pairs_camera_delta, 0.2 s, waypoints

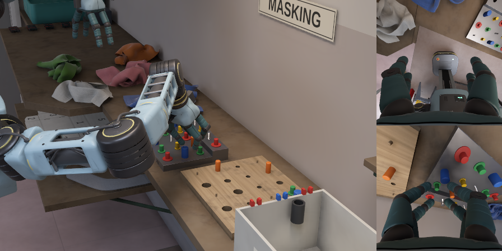R 10 33 1418, 27 69 67, -79 -24 57, 28, tips 19 -22 131, 19 22 131, -19 18 130, -19 -18 130. L -279 -256 1584, 0 92 40, 67 30 -68, 112, tips 19 66 131, 19 -66 131, -19 -66 131, -19 66 131. Base. Camera 667, 0 -92 -40

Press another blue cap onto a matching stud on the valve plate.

R: position x=+8 y=+11 z=-1 rotation rx=+0.0 ry=+0.0 rz=+0.0 grip=+1 thumb thumb_x=+0 thumb_y=-1 thumb_z=+0 index index_x=+0 index_y=+0 index_z=+0 middle middle_x=+0 middle_y=+3 middle_z=+1 ring ring_x=+0 ring_y=-3 ring_z=+1 | L: position x=+0 y=+0 z=+0 | base forward=+0 left=+0 turn_left=+0.0
